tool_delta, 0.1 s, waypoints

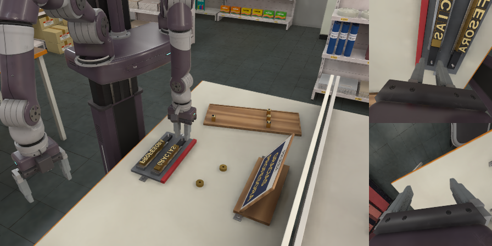R -361 578 567, 0 100 1, 69 -1 73, 94. L -18 702 941, 0 100 0, -89 0 45, 31. Base. Camera 751, -1 57 82, 100 2 0

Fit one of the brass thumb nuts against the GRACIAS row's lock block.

R500501500501499500500 L508474484499499500500 B500500500
